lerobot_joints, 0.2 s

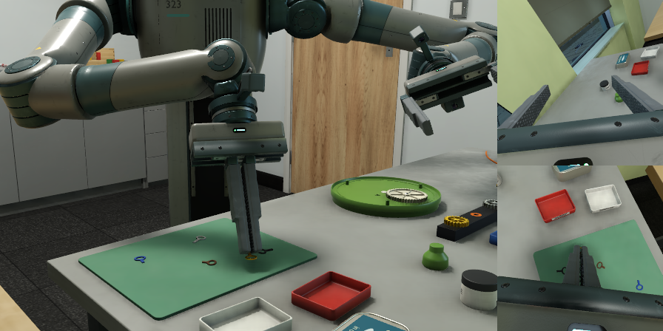R joints 68 4 -77 88 -142 85 64, 697 118 34, 52 13 -85, 24 -97 0, 3. L joints -32 78 15 136 -9 -39 -118, 579 444 196, 98 -6 -18, -12 -92 -37, 128. Torso joints 572. Camera 1334 121 293, -97 -1 -23, -1 100 0
{"right_j1.pos": 67.9, "right_j2.pos": 4.3, "right_j3.pos": -77.4, "right_j4.pos": 88.2, "right_j5.pos": -141.9, "right_j6.pos": 85.5, "right_j7.pos": 64.4, "right_grip.pos": 3, "left_j1.pos": -31.9, "left_j2.pos": 78.1, "left_j3.pos": 14.9, "left_j4.pos": 136.5, "left_j5.pos": -8.9, "left_j6.pos": -39.2, "left_j7.pos": -117.9, "left_grip.pos": 100, "t1.pos": 572.2}

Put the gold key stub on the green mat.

{"right_j1.pos": 66.9, "right_j2.pos": 4.6, "right_j3.pos": -78.0, "right_j4.pos": 88.2, "right_j5.pos": -142.7, "right_j6.pos": 84.6, "right_j7.pos": 64.6, "right_grip.pos": 4, "left_j1.pos": -31.8, "left_j2.pos": 78.2, "left_j3.pos": 14.8, "left_j4.pos": 136.5, "left_j5.pos": -8.9, "left_j6.pos": -39.3, "left_j7.pos": -117.8, "left_grip.pos": 100, "t1.pos": 572.2}
